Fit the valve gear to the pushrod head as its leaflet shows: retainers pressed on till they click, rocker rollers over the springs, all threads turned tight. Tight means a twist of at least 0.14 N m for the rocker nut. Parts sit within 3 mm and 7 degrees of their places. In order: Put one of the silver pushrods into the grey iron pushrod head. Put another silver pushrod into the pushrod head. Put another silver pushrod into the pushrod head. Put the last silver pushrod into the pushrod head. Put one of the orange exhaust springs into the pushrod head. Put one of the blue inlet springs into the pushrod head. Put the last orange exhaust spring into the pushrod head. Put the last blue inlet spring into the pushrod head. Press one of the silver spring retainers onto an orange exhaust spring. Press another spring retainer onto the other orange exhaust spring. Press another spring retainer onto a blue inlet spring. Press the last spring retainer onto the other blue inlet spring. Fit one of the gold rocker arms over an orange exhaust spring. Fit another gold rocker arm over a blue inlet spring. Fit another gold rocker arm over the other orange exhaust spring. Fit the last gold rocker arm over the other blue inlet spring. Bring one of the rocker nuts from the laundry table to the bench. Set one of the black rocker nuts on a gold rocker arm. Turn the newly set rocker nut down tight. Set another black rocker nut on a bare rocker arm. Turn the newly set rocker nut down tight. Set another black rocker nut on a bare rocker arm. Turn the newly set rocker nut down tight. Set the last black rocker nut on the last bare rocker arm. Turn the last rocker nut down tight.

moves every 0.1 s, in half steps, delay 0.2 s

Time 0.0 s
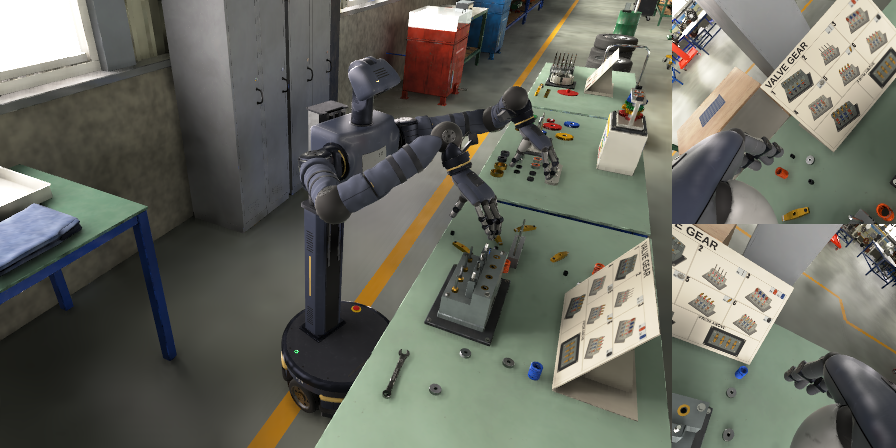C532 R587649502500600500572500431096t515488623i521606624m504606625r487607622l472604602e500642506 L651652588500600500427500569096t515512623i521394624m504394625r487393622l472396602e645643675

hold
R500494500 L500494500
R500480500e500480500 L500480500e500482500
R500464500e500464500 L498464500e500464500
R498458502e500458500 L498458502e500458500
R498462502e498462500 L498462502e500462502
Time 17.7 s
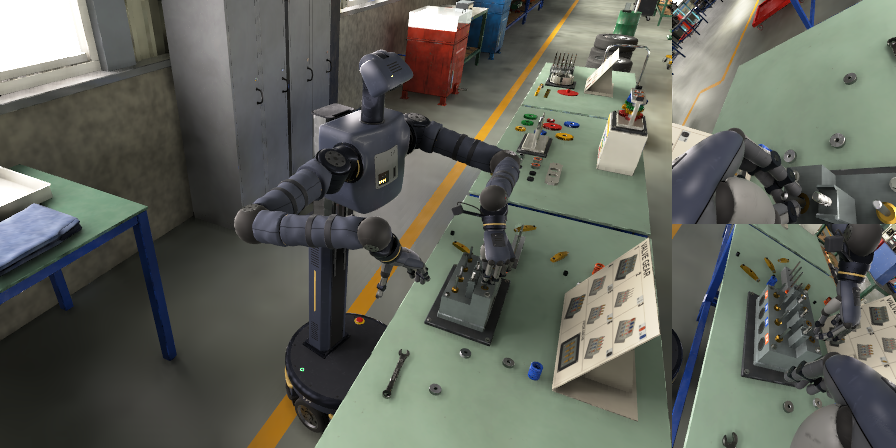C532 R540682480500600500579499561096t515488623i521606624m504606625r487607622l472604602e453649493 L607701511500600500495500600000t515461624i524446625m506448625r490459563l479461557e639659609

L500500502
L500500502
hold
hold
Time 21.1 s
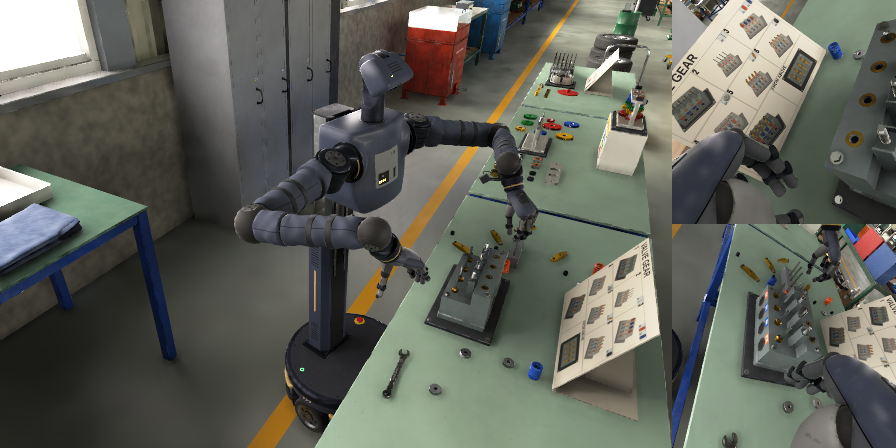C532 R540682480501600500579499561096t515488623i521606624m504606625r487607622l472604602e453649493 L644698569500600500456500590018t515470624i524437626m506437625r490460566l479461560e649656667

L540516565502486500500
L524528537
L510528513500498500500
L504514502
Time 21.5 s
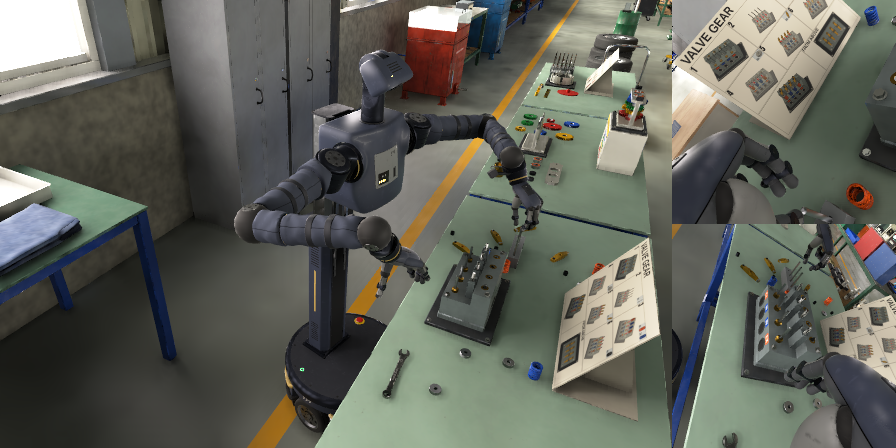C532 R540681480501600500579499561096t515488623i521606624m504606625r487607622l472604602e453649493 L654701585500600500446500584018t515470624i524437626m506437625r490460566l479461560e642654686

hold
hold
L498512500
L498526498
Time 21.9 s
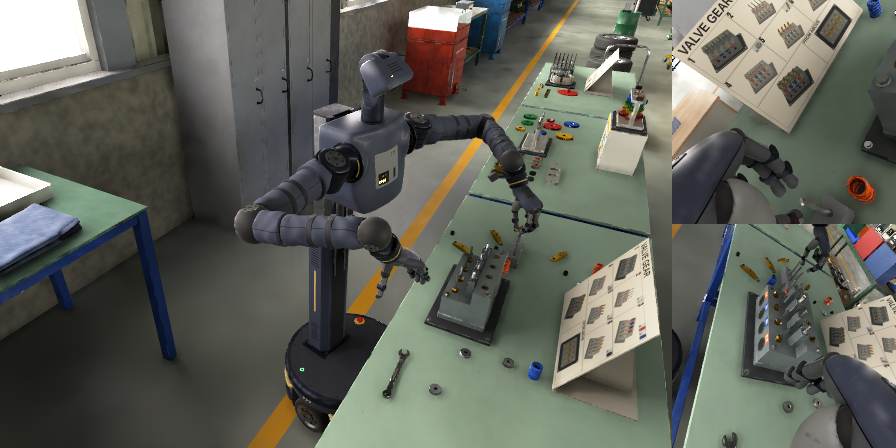C532 R540682480500600500579499561096t515488623i521606624m504606625r487607622l472604602e453649493 L655704586500600500445500584018t515470624i524437626m506437625r490460566l479461560e641655688

L498530498502500498500
L500528500
L500526500
L500522500
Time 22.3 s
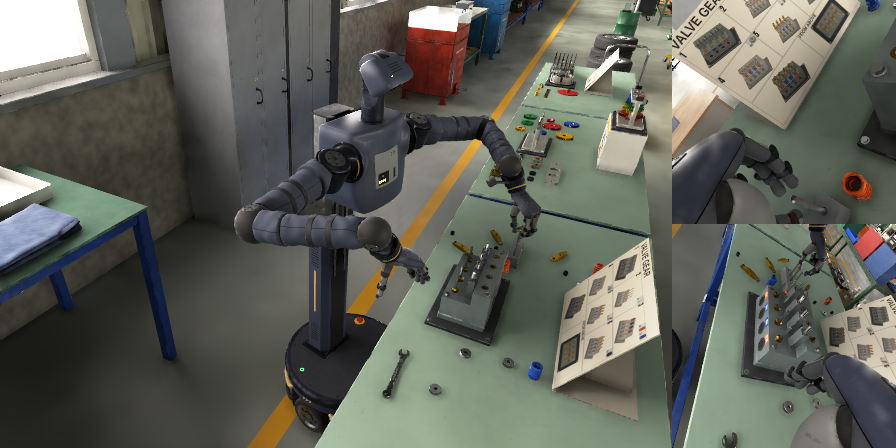C532 R540682480500600500579499561096t515488623i521606624m504606625r487607622l472604602e453649493 L655709586500600501446500584018t515470624i524437626m506437625r490460566l479461560e641656687

hold
L500504500
hold
hold
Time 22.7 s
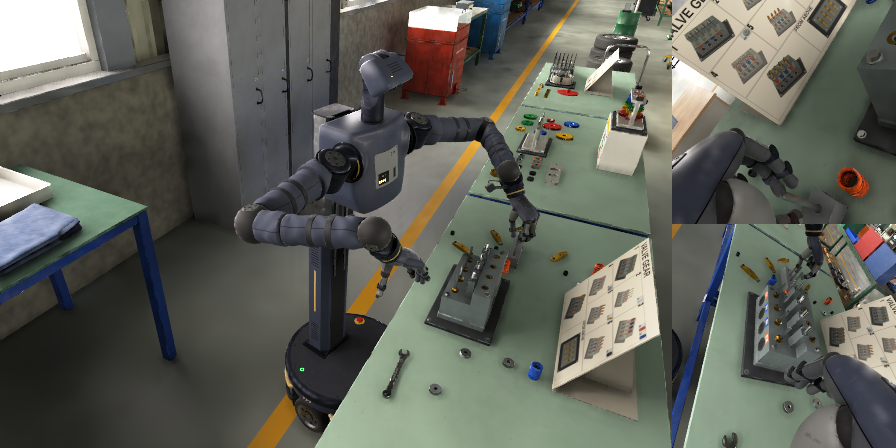C532 R540682480500600500579499561096t515488623i521606624m504606625r487607622l472604602e453649493 L655713586501600501445500584018t515470624i524437626m506437625r490460566l479461560e641658687

Lt500495500i500505500m500504500
Li500506500m500505500
Lt500495500i500506500m500505500
Lt500495500i500506500m500505500
Lt500495500i500506500m500505500
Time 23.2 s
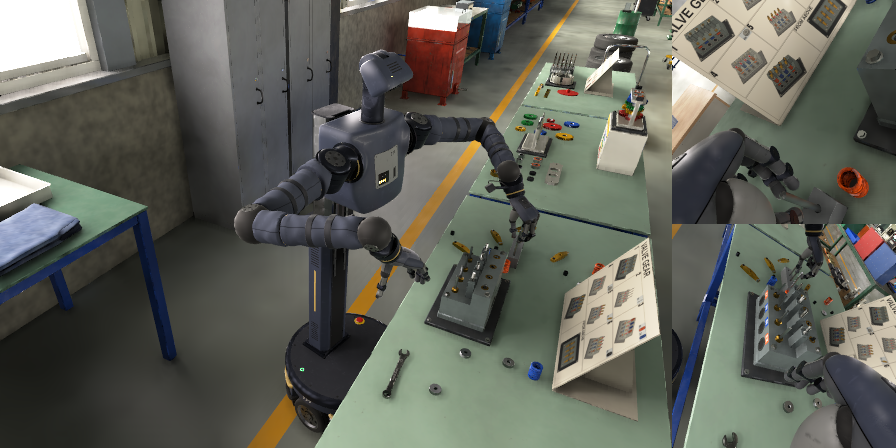C532 R540682480500600500579499561096t515488623i521606624m504606625r487607622l472604602e453649493 L655713586501600501445500584011t515466625i524440626m506440625r490460566l479461560e641658687

Lt500495500i500506500m500505500
Lt500495500m500505500
Lt501497499i499503499m500501499
L500498500r500500499l500500499
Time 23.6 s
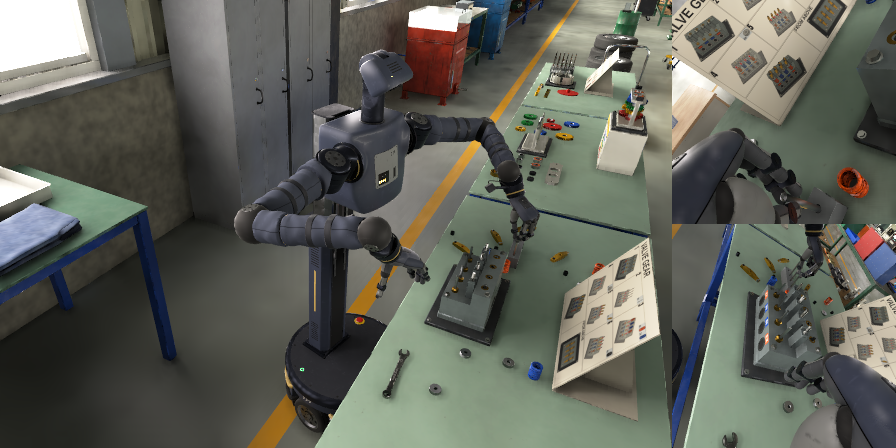C532 R540682480500600500579499561096t515488623i521606624m504606625r487607622l472604602e453649493 L655713586501600501445500584001t515462625i524447626m506445626r490460566l479461560e641658687

L500496500i499501499r500500498l500500498
L500494500t500498499m500501499
L500488500
L500478500
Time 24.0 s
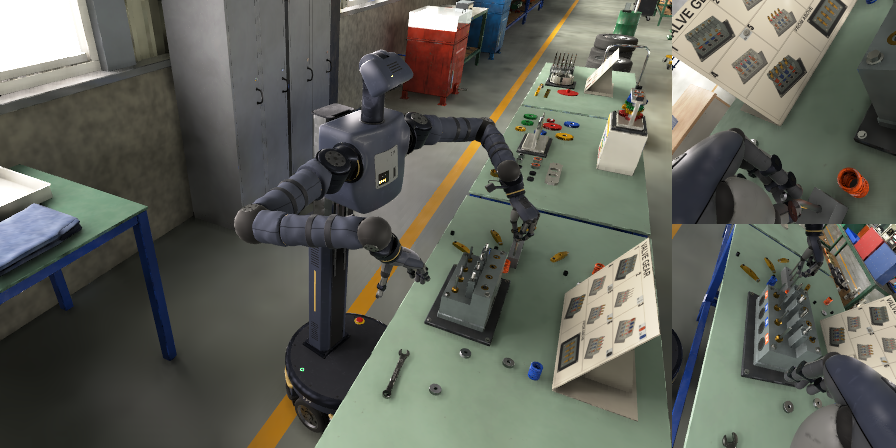C532 R540682480500600500579499561096t515488623i521606624m504606625r487607622l472604602e453649493 L655713586501600501445500584000t515461625i524448626m507445625r490460565l479461559e641658687

L500466500
L498454502
L498434498
L497418494e507472493
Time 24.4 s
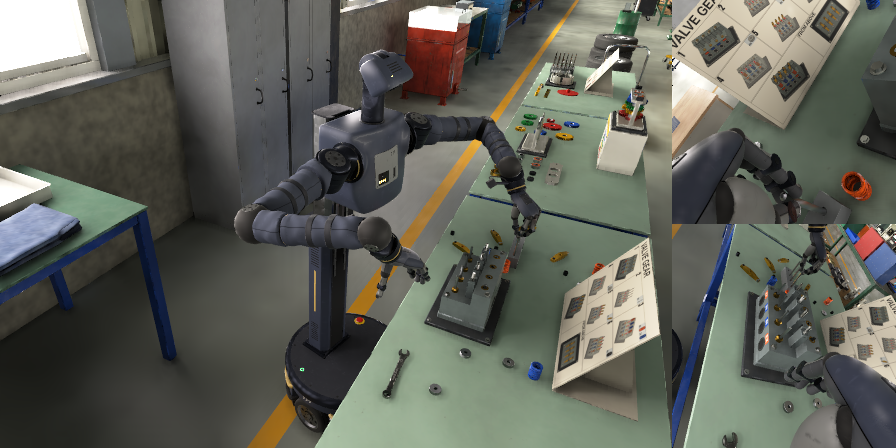C532 R540682480500600500579499561096t515488623i521606624m504606625r487607622l472604602e453649493 L655708586501600500445500584000t515461624i524447626m507445625r490460564l479461558e641656687

L490414485500504502500
L481416474500506502500
L471426458500510500500
L462438445500514500500
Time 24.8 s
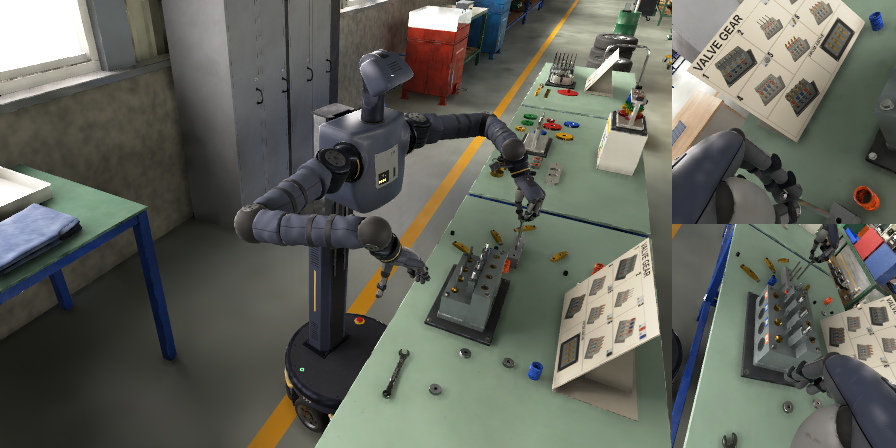C532 R540682480500600500579499561096t515488623i521606624m504606625r487607622l472604602e453649493 L653689584500600500447500585000t515461624i524447626m507445625r490460564l479461558e644650683

L458456434500516500500
L452470428500516500500e524484420
L449480423500518500500
L449488423500518500500
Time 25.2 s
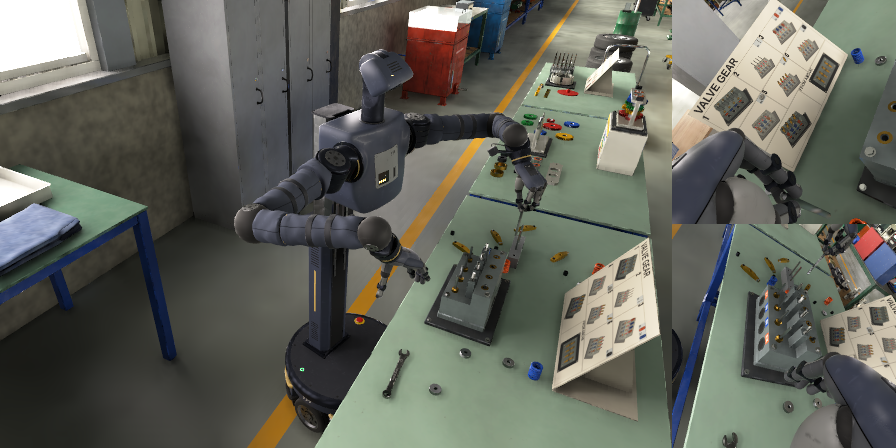C532 R540682480500600500579499561096t515488623i521606624m504606625r487607622l472604602e453649493 L646678573500600500455500589000t515461624i524447626m507445625r490460564l479461558e648648672

L449492423500518500500
L449492425498520500500
L449492425498520500500
L447490423498518500500e494488419
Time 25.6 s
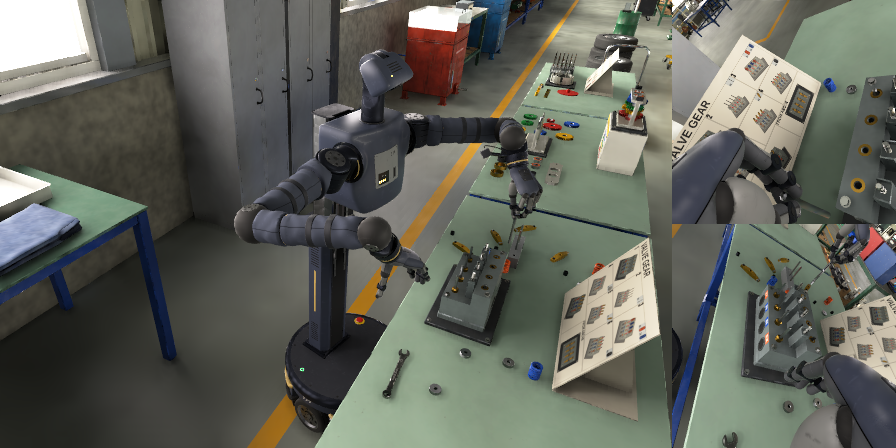C532 R540682480500600500579499561096t515488623i521606624m504606625r487607622l472604602e453649493 L634674556500600501468499595000t515461624i524447626m507445625r490460564l479461558e651646653

L447490423500518500500
L449492425500518500500
L450494428498518502500
L456496434498516502500
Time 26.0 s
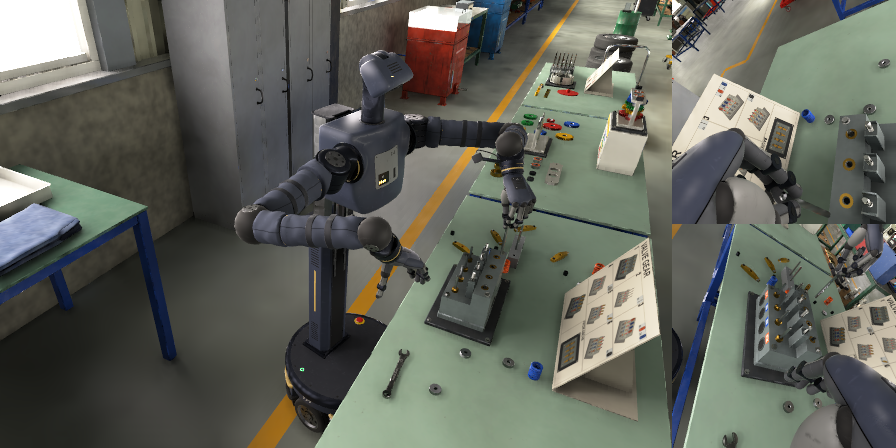C532 R540682480500600500579500562096t515488623i521606624m504606625r487607622l472604602e453650493 L623673539500600500482500598000t515461624i524447626m507445625r490460564l479461558e649644634

L469510456498510500500
L483524478498506500500
L495524493
L500514500
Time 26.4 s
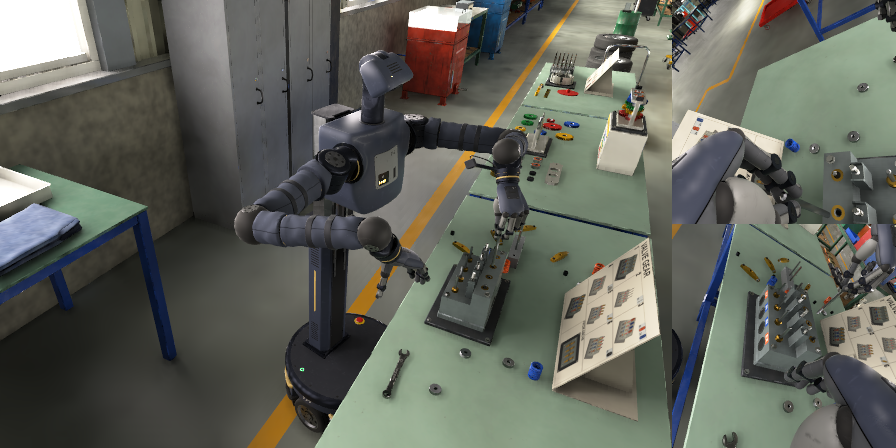C532 R540682479501600500579499561096t515488623i521606624m504606625r487607622l472604602e453650493 L613674524500600500494500600000t515461624i524447626m507445625r490460564l479461558e645645619

L502508500
L500508500
L500506500
L500506502
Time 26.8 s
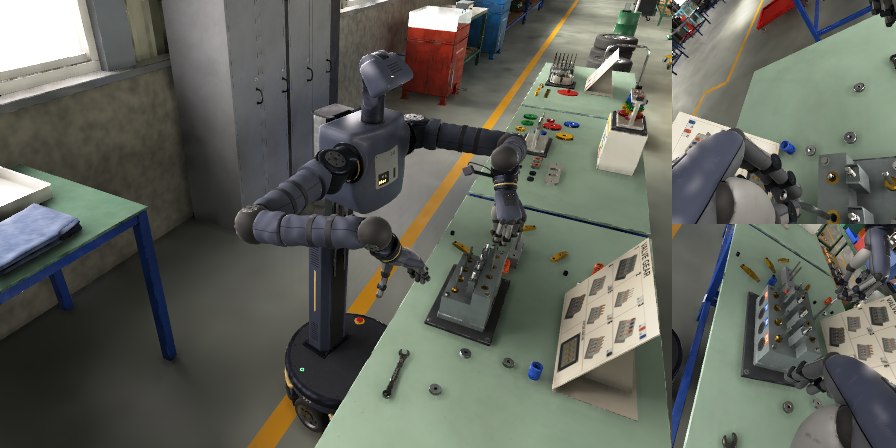C532 R540682480500600500579499562096t515488623i521606624m504606625r487607622l472604602e453650493 L612677524499600500495500600000t515461624i524447626m507445625r490460564l479461558e645647619

L500506502
hold
hold
hold
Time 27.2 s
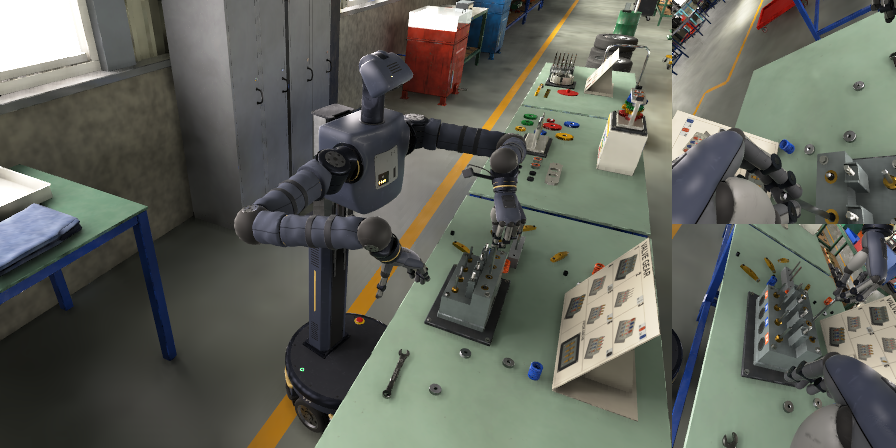C532 R540682480500600500579499561096t515488623i521606624m504606625r487607622l472604602e453650493 L612678524500600499494500600000t515461624i524447626m507445625r490460564l479461558e645648620

L500502500
L500504502
L498506502
L498508502
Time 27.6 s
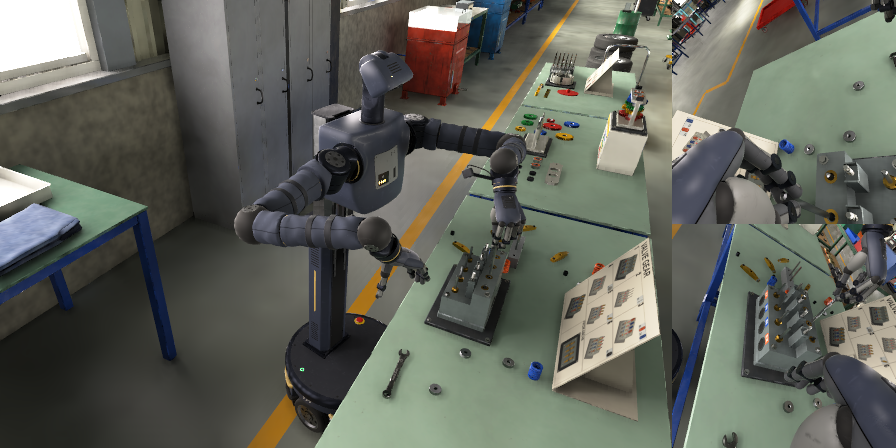C532 R540682480500600500579499561096t515488623i521606624m504606625r487607622l472604602e453650493 L612678524500600500495500600000t515461624i524447626m507445625r490460564l479461558e645648620

L498506502e500494500
L500504502
L500506502
L500512502
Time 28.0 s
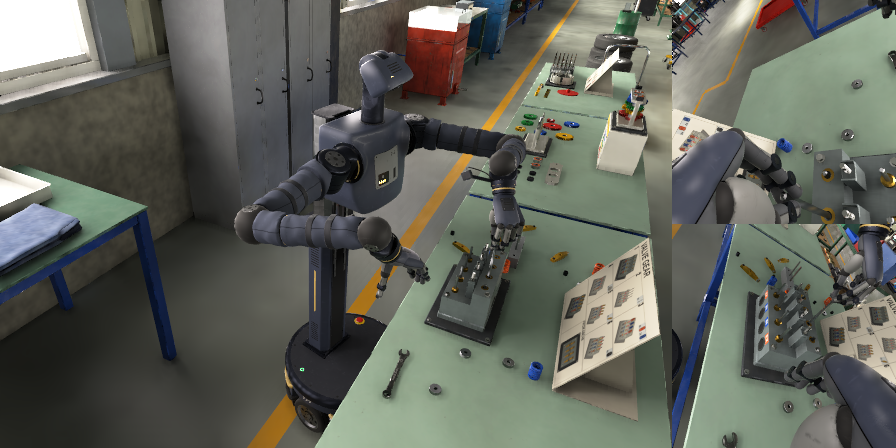C532 R540682480501600500579499561096t515488623i521606624m504606625r487607622l472604602e453649493 L612680524500600500495500600000t515461624i524447626m507445625r490460564l479461558e645648620

L500512500
L500512500
L500512500
L500512500
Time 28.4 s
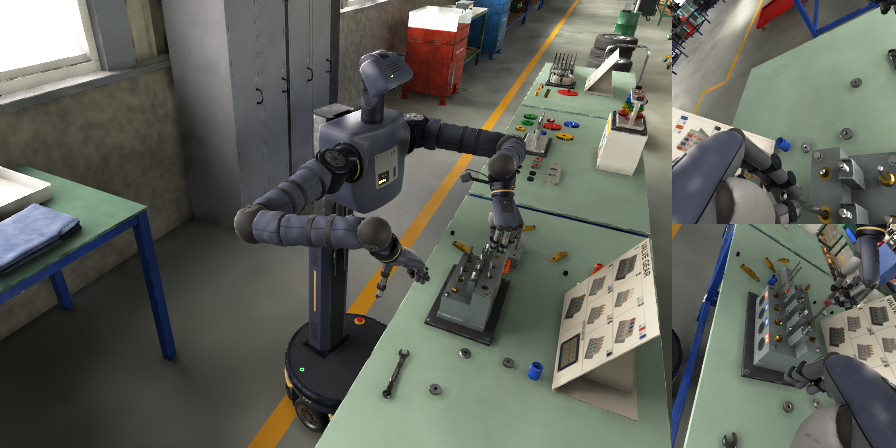C532 R540682480500600500579499561096t515488623i521606624m504606625r487607622l472604602e453649493 L612682524500600500495500600000t515461624i524447626m507445625r490460564l479461558e645649620

hold
hold
hold
L502514500
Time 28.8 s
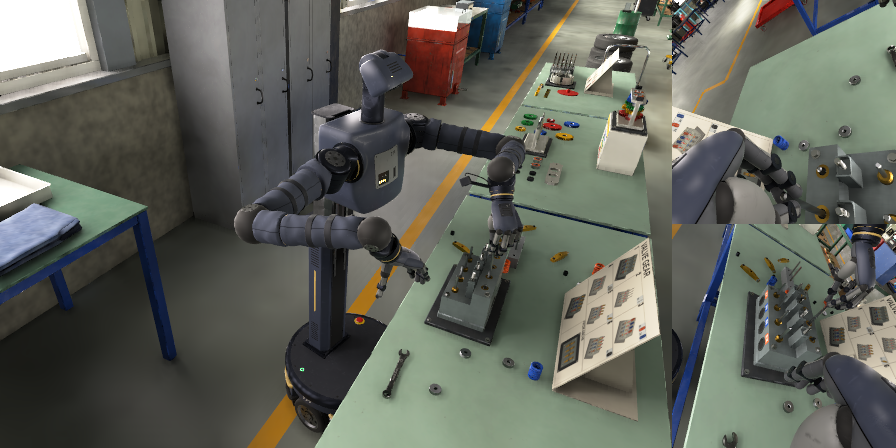C532 R540682480500600500579499561096t515488623i521606624m504606625r487607622l472604602e453649493 L612685524500600500495500600000t515461624i524447626m507445625r490460564l479461558e645650620

L504530500
L506540501
L504546500
L502554500
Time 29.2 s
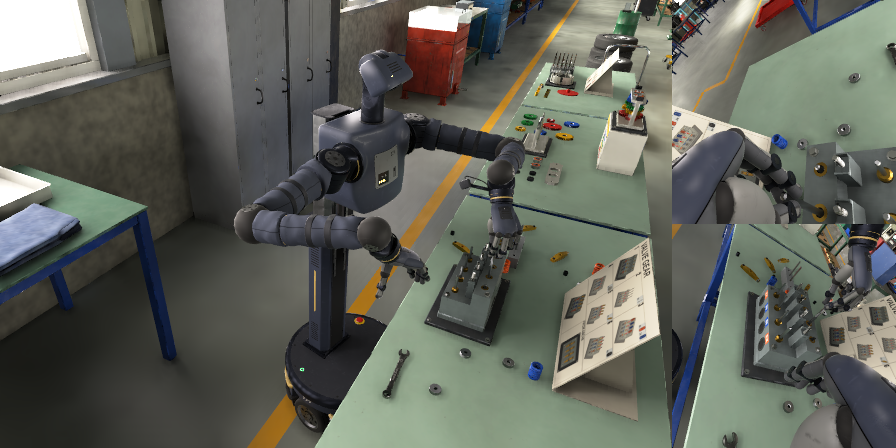C532 R540682480501600500579499561096t515488623i521606624m504606625r487607622l472604602e453649493 L612688524500600500495500600000t515461624i524447626m507445625r490460564l479461558e645652621

L500554500
L500546500
L500536502
L500520502
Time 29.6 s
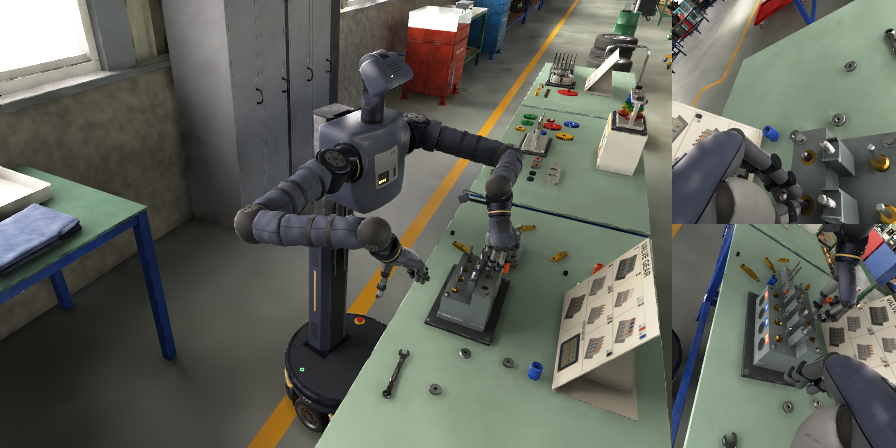C532 R540682480500600500579499561096t515488623i521606624m504606625r487607622l472604602e453649493 L613699524499600500495500600000t515461624i524447626m507445625r490460564l479461558e645658622

hold
hold
Li500501500r500500499l500500499
Lt500499500m500501500
Lt500501500i500499500m500499500r500500501l500500501
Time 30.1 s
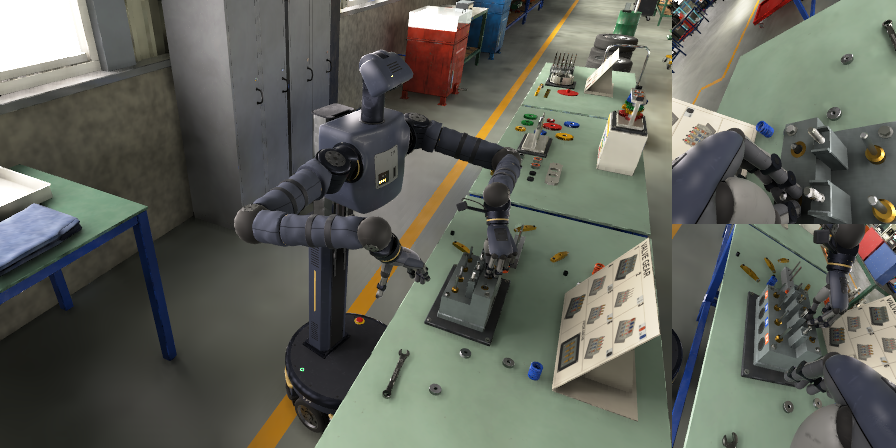C532 R540682480501600500579499561096t515488623i521606624m504606625r487607622l472604602e453649493 L613704524500600499495500600000t515461624i524447626m507445625r490460564l479461558e645661622

Lt500502500i500497500m500498500r500500501l500500501
Lt500504500i500496500m500496500
Lt500505500i500495500m500495500
Lt500507500i500490500m500493500r500500501
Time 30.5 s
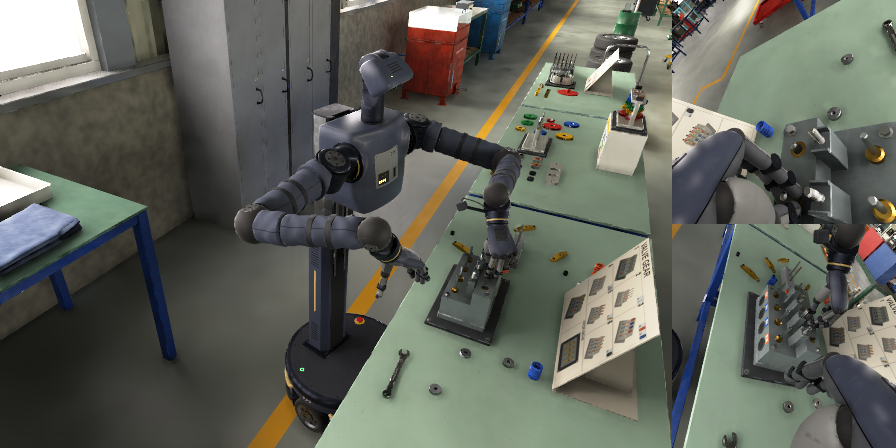C532 R540682480500600500579499561096t515488623i521606624m504606625r487607622l472604602e453649493 L613704524500600500495500600002t515462624i524446626m507444625r490460564l479461558e645661622

Li500492500m500495500l500500501
Li500495500
Lr500500501
hold
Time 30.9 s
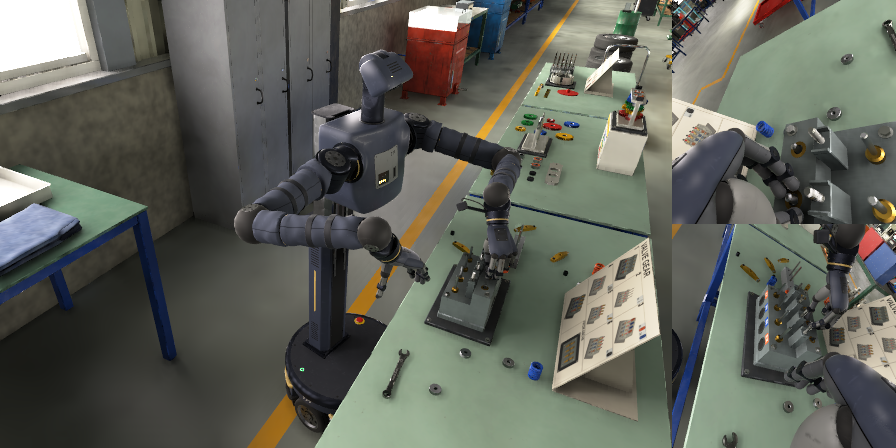C532 R540682480500600500579499561096t515488623i521606624m504606625r487607622l472604602e453649493 L613704524500600500495500600016t515469624i524438626m507437625r490460565l478461558e645661622

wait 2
L500498500
L500494500
L500478500
L502460504e504470498
L513452522500496500500
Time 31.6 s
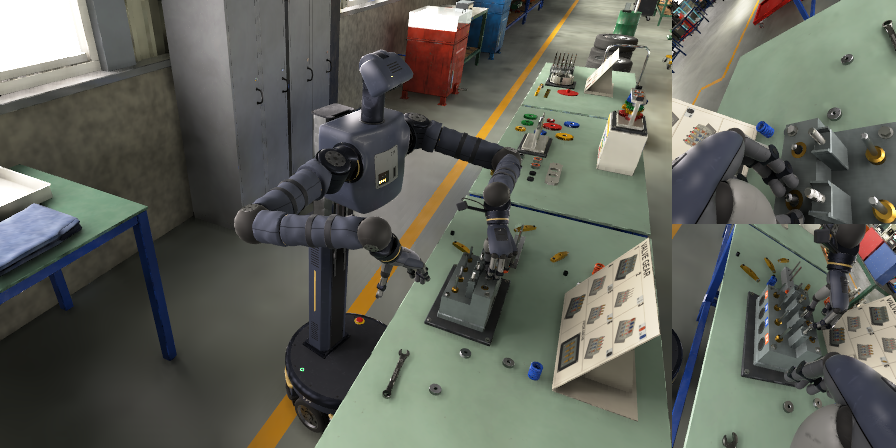C532 R540682480500600500579499561096t515488623i521606624m504606625r487607622l472604602e453649493 L613704524500600500494500600018t515470624i524436626m507437625r490460566l478461559e645661622

L529458546500490500500
L547478574500484500500
L561500594502480500500
L566510601502480500500
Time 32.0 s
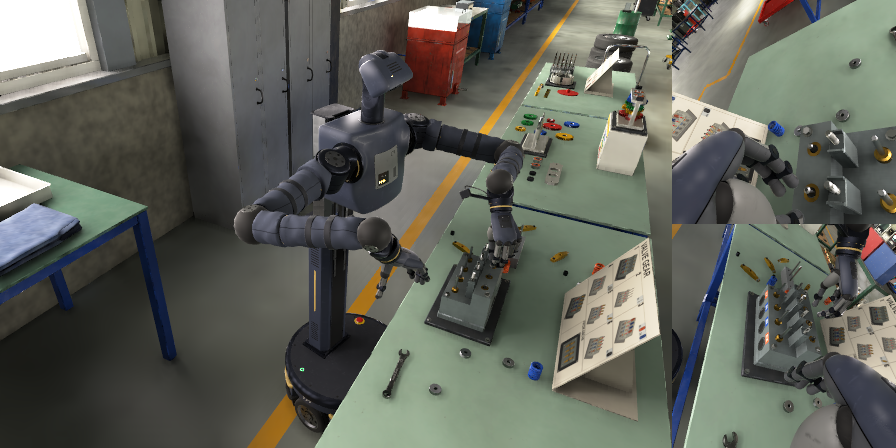C532 R540682479501600501579499561096t515488623i521606624m504606625r487607622l472604602e453649493 L616694529500600499491501600018t515470624i524436626m507437625r490460566l478461559e647655627

L566510601500480500500e506500614
L564510600500478500500e498496615
L564510600502478500500e491492612
L564510600502480500500
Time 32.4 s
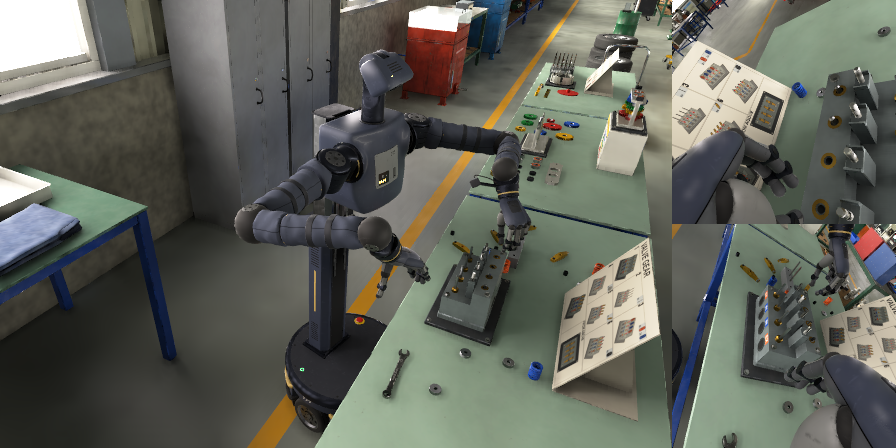C532 R540681480501600500579499561096t515488623i521606624m504606625r487607622l472604602e453649493 L630695550500600499475501597018t515470624i524436626m507436625r490460566l478461559e650656651

L566508601502480500500
L566510601500478500500
L563510598500478500500
L556510587502482500500
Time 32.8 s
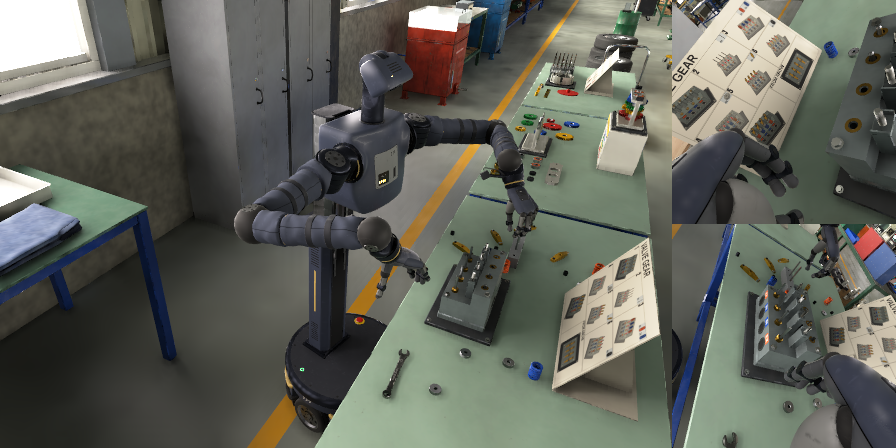C532 R540682480501600500579499561096t515488623i521606624m504606625r487607622l472604602e453649493 L645697573500600500460500592018t515470624i524436626m507436625r490460566l478461559e647654675

L548510572502486500500
L531522546500490500500
L515530522
L505522507
